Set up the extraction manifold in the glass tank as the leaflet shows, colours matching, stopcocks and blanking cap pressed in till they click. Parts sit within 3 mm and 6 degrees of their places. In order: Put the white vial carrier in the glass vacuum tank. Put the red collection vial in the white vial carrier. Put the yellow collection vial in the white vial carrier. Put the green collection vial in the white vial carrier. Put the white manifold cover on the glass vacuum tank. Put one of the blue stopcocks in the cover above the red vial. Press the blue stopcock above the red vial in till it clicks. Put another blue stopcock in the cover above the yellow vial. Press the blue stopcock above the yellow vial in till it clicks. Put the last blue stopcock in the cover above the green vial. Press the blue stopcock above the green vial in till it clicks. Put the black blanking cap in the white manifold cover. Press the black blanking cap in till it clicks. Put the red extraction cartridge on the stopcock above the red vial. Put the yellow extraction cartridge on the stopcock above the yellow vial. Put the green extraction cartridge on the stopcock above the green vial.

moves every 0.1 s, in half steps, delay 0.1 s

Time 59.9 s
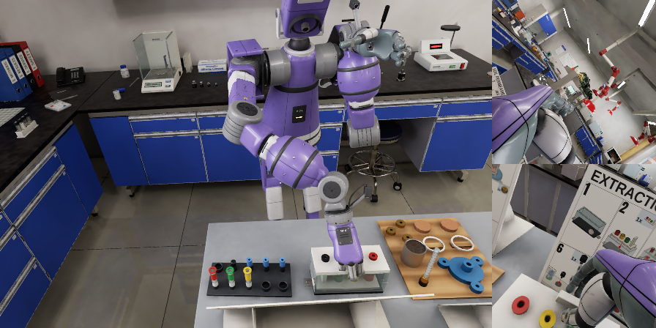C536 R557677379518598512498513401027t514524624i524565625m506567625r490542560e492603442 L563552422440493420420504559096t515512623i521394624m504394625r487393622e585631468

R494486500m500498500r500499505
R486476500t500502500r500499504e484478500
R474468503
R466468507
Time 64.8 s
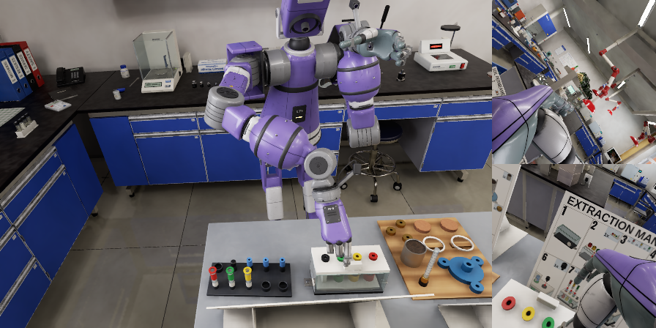C536 R549659381518598512498512401046t515504624i515587625m506543575r490540566e481592443 L563552422440492420420504559096t515512623i521394624m504394625r487393622e585631468

R500482500t500513500i500488500
Ri500488500
Rt500509500i500493500
R500500500t500509500i500495500
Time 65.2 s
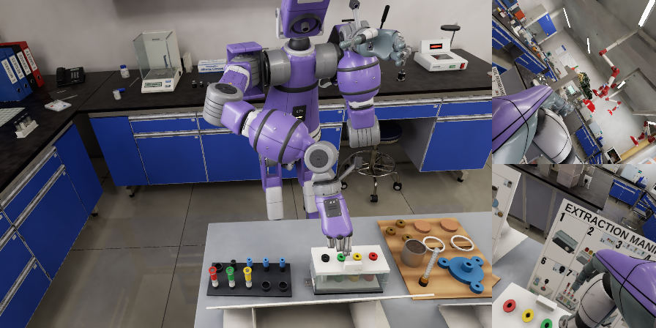C536 R549656381518598512498513401026t515517625i515572625m506543575r490540566e480589443 L563552422440493420420504559096t515512623i521394624m504394625r487393622e585631468

Rt500499500i499498500
Rt500503499i500493499m500500498r500500499
R500502500t500502500i499498500m500500499r500500501
R504506504500498498500t500504500i500498500
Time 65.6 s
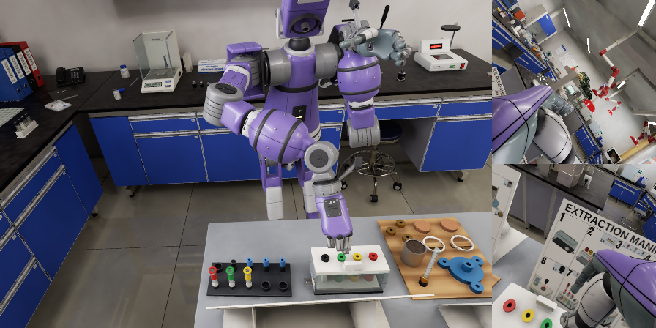C536 R549656381518598512498513401019t515521624i515567625m506543573r490540565e480589443 L563552422440493420420504559096t515512623i521394624m504394625r487393622e585631468

R510512512500494496500t501507499i501495499m500500499r500500499
R518520522502492494500t500501500i500499500m500500501r500499500e492526500
R525526529502490492500t500504499i500496499r500500499e488542502
R529530533500488490500t499499501i499503501r500500501e484550504
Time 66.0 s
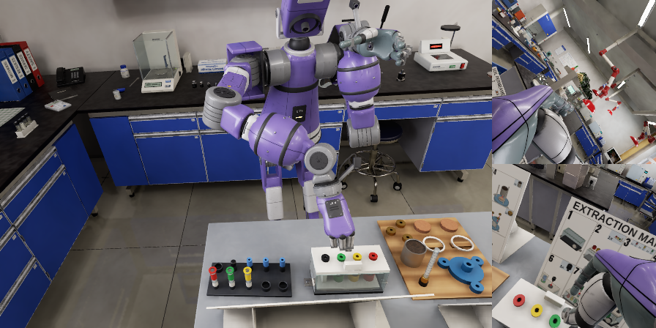C536 R552659384521597514503514401012t515526624i516565625m506543573r490540565e479592443 L563552422440493420420504559096t515512623i521394624m504394625r487393622e585631468

R531528537498486488500e480554506
R531528543498486486500e476564511
R529522543496486482500i500501500e472570517
R521516540494490480500e468572523
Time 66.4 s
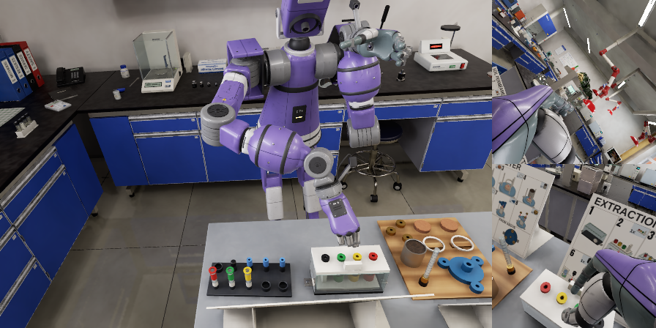C536 R559665393528595515515511402014t515526625i515567626m506543574r490540566e475604444 L563552422440493420420504559096t515512623i521394624m504394625r487393622e585631468

R511512538492496478500e465578531
R499508532492502478500e463578537
R483506524492512480500e459578545
R462508519496524482500e459574551
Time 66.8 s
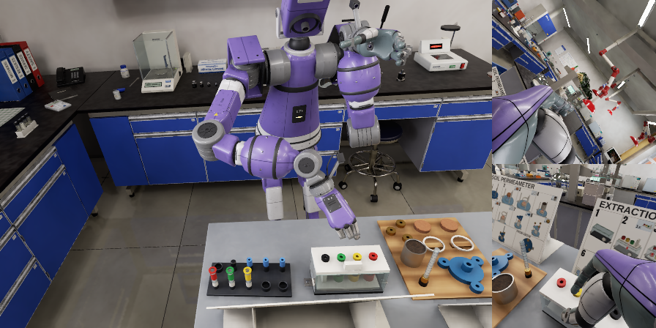C536 R560667400542590509517502402014t515526625i515567626m506543574r490540566e468620451 L563552422440493420420504560096t515512623i521394624m504394625r487393622e585631468

R442512513500536482500e455570561
R426514508502548482500e455562565
R410516506502556482500e456554569
R396514504502560482500e454546571
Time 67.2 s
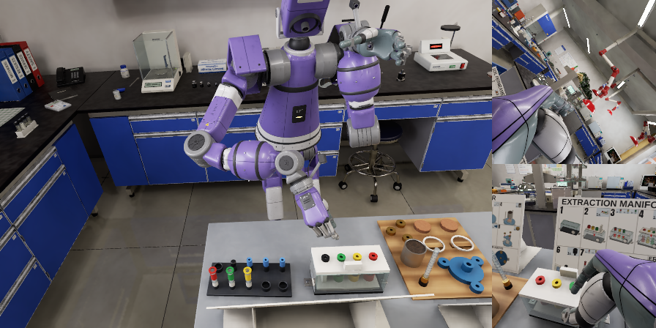C536 R547669402555584494487501401014t515526625i515567626m506543574r490540566e458635463 L563552422440493420420504560096t515512623i521394624m504394625r487393622e585631468

R390508506500562484500e458538571
R386504509496562486500e462530571
R384494511492560486500e462520569
R388488514490556488500e465512563
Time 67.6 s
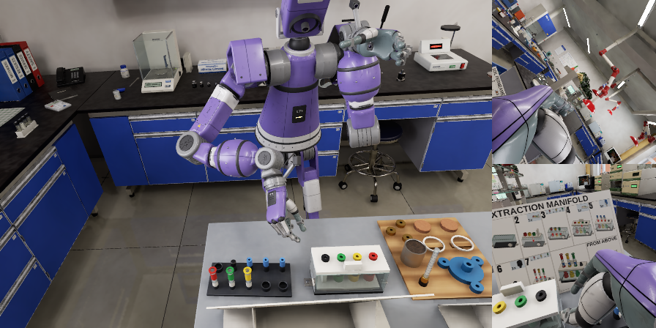C536 R523669402556576467445503416014t515526625i515567626m506543574r490540566e448643479 L563552422440492420420504560096t515512623i521394624m504394625r487393622e585631468

R394484516488554488500e469508559
R404476518484548490500e473502551
R414474518484542492500e475500545
R428476518486534494500
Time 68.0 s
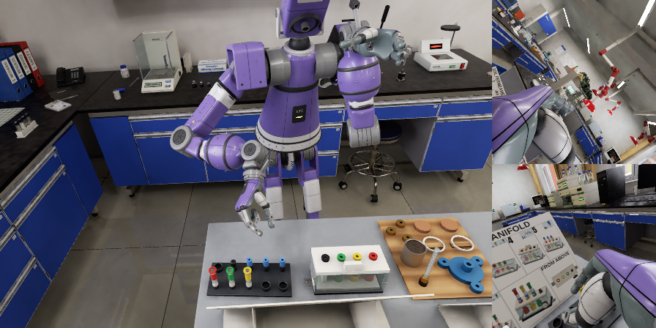C536 R500664405544567440419502442014t515526625i515567626m506543574r490540566e441644492 L563552422440493420420504560096t515512623i521394624m504394625r487393622e585631468

R442478515486528494500
R456480515488522496500
R470484511492516498500
R482490504494510498500
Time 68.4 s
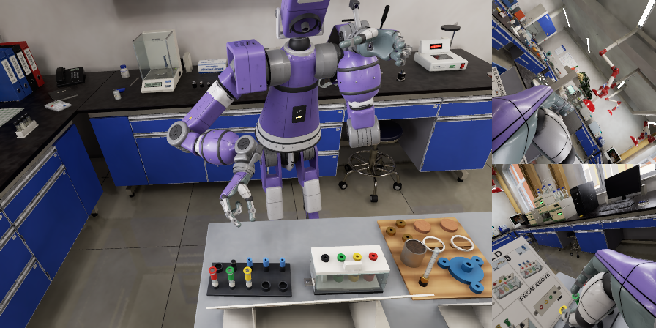C536 R488659408534559426409500458014t515526625i515567626m506543574r490540566e437643499 L563552422440492420420504560096t515512623i521394624m504394625r487393622e585631468

R494498502
hold
R500500500
hold
R500502500
R500514500
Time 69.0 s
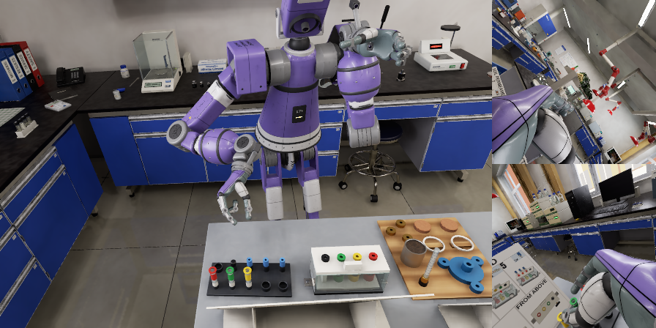C536 R486658408532557424408500461014t515526625i515567626m506543574r490540566e436643500 L563552422440493420420504559096t515512623i521394624m504394625r487393622e585631468

R500530500
R500548500
R500562500
R500570500e510516516
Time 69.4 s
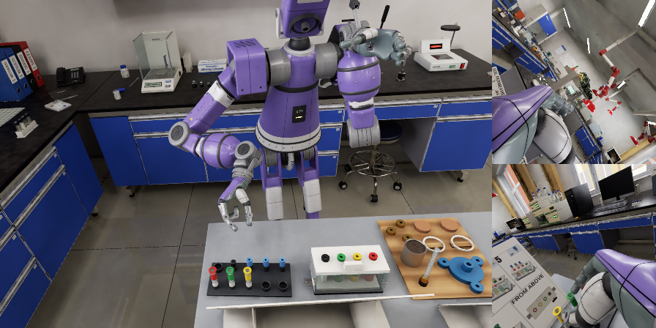C536 R486666408532557425408500461014t515526625i515567626m506543574r490540566e437645502 L563552422440493420420504559096t515512623i521394624m504394625r487393622e585631468

R500568500
R500556500
R500540502
R500520502
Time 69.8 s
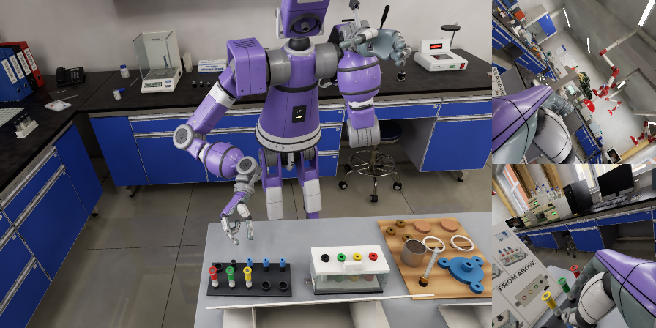C536 R486679408532557424408500461014t515526625i515567626m506543574r490540566e440649505 L563552422440493420420504559096t515512623i521394624m504394625r487393622e585631468

hold
hold
hold
R504514492
R508530482
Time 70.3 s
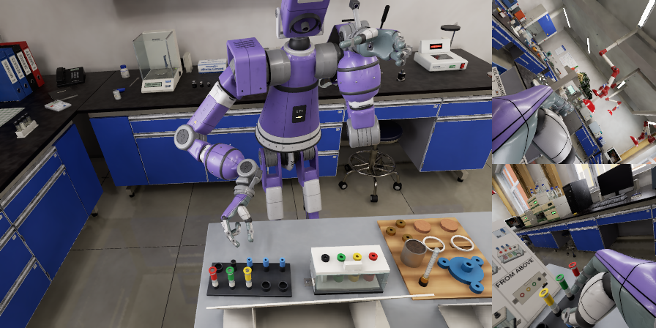C536 R486681409532557425408500461014t515526625i515567626m506543574r490540566e441650506 L563552422440493420420504559096t515512623i521394624m504394625r487393622e585631468

R510538478
R510542478e522516486
R510538480
R506530484t501505500i500497500
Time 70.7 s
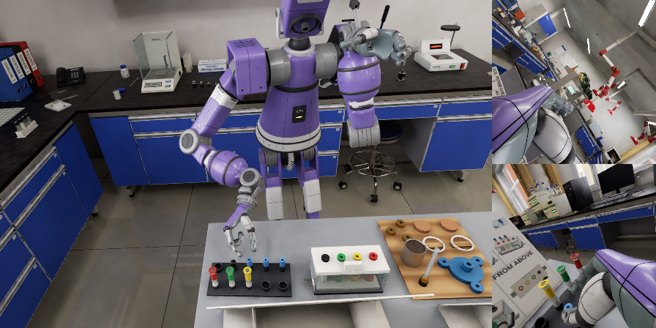C536 R488689404532557424408500461014t515526625i515567626m506543574r490540566e446654504 L563552422440493420420504559096t515512623i521394624m504394625r487393622e585631468

R504518490t500507500i500495500
R502510496t500507500i500495500
R500504498t500506500i500494500
Rt500506500i500494500
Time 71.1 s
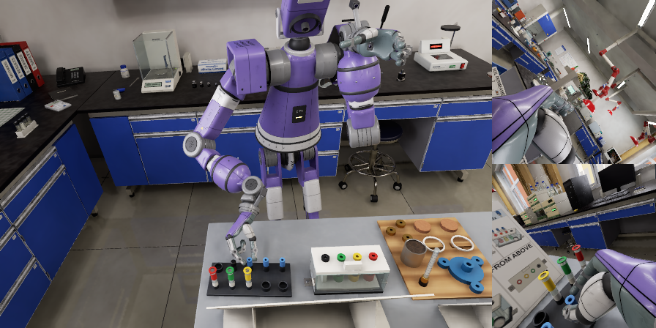C536 R489693402532557424408500461007t515532625i515563626m506543574r490540566e448656503 L563552422440493420420504559096t515512623i521394624m504394625r487393622e585631468

Rt500502500i501494500
Rt501506498i501496498
Rt501510496i502492497m500500498r500500498
Rt501515495i501489496m500500497r500500497
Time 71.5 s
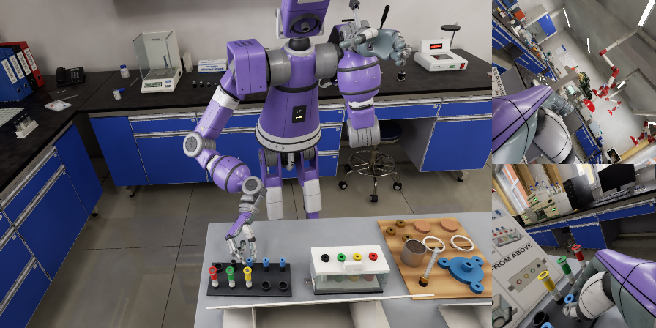C536 R489693401532557424408500461004t515533626i516560626m506543574r490540566e448656503 L563552422440492420420504559096t515512623i521394624m504394625r487393622e585631468

Rt501513496
Ri502488496m500500497r500500497
R500496500m500500497r500500497
R500478500m500500497
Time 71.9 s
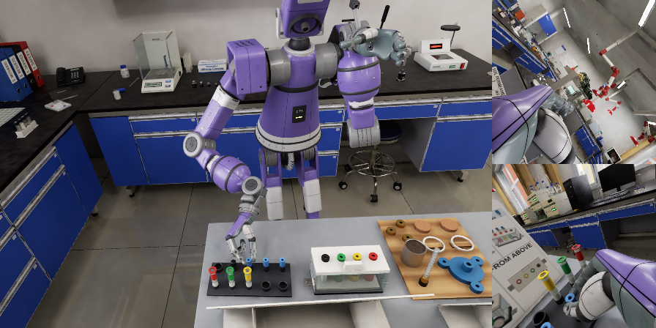C536 R489693401532557425408500461002t515535625i515560626m506544571r490540563e448656503 L563552422440493420420504559096t515512623i521394624m504394625r487393622e585631468

R502456500i501489496m500500497r500500497
R512432498e488484484
R526418495m500500497r500501497
R554426491500498500500
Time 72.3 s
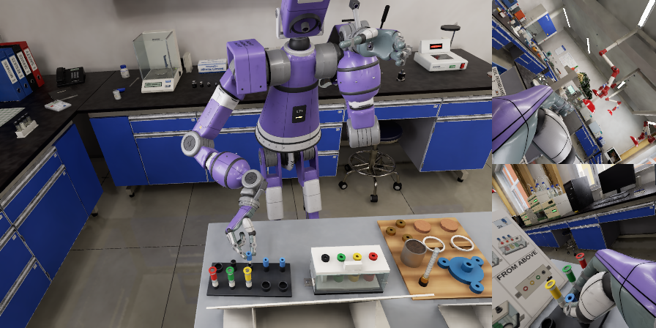C536 R490684401532557424408500461002t515534625i516560625m506544568r490540559e447654501 L563552422440492420420504559096t515512623i521394624m504394625r487393622e585631468

R582444486m500500497r500501498
R600458484500498500500e575530446
R606468484500498500500e583524444
R604476484500498500500m500501498r500501499e587520452
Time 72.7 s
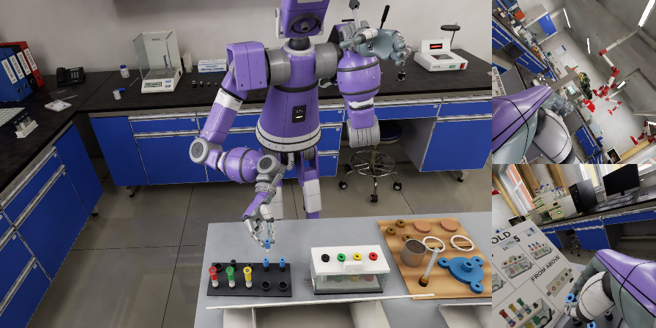C536 R506671399533557425408500460002t515535625i516560625m506544565r490541557e457658492 L563552422441493420420504559096t515512623i521394624m504394625r487393622e585631468

R608478482500496500500e593516454
R606482484e593510458
R604482484500498500500e591502462
R608480484e593494464
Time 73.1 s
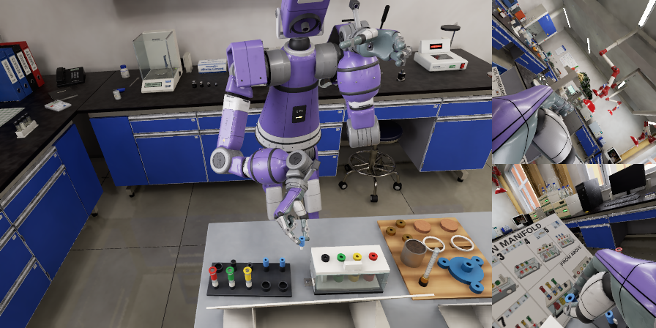C536 R529667395534558426409500459003t515535625i516560625m507545563r490542556e477662482 L563552422441493420420504559096t515512623i521394624m504394625r487393622e585631468

R608482484500498500500e595488466
R606484484500496500500e593482470
R606486484e591476474
R602490484e588472480
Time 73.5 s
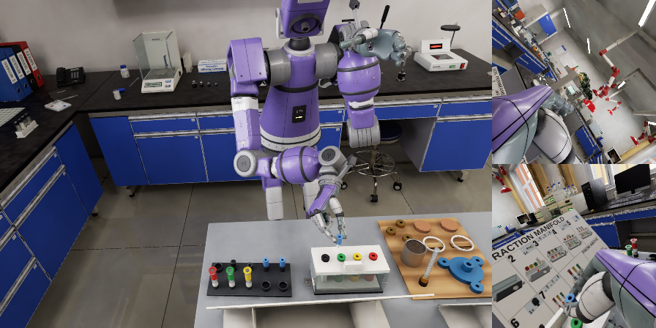C536 R553663392535558426410500457003t515535625i516560625m507545563r490542556e498659474 L563552422441493420420504559096t515512623i521394624m504394625r487393622e585631468

R594500486500498498500e576466478
R562518493e540474481
R530532495e510484486
R506526498500498500500e496496492
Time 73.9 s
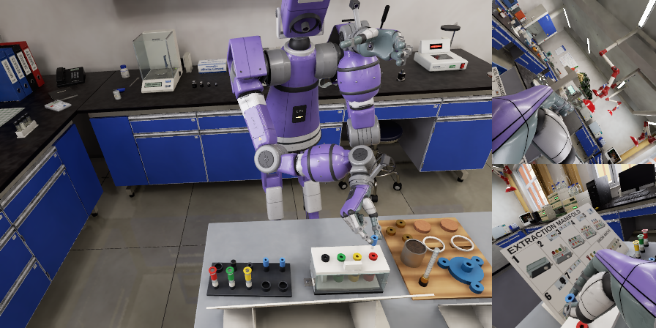C536 R572663389536557426410500456003t515535625i516560625m507545563r490542556e513652470 L564552422441492420420504559096t515512623i521394624m504394625r487393622e585631468

hold
hold
hold
R502506500
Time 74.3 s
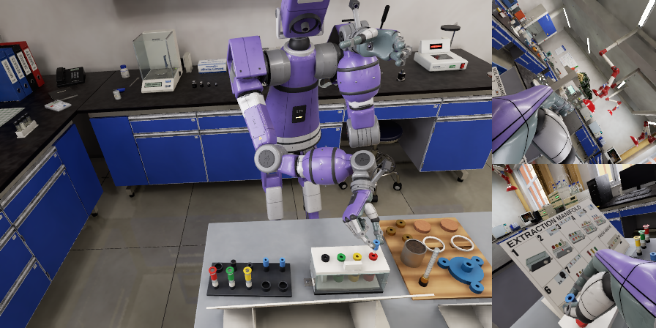C536 R573666388536557427410500456003t515535625i516560625m507545563r490542556e513652469 L563552422440493420420504559096t515512623i521394624m504394625r487393622e585631468

R502512502e498496494
R500512502e494492490
R498510500e494494492
R500512500e498498496
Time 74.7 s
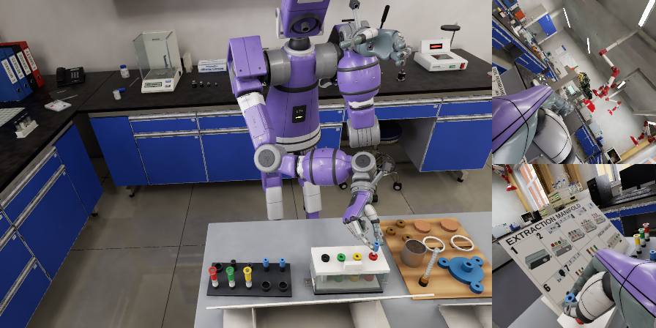C536 R573668389536557427410500456003t515535625i516560625m507545563r490542556e512651468 L563552422440492420420504559096t515512623i521394624m504394625r487393622e585631468

R500512500
R500506500
hold
hold
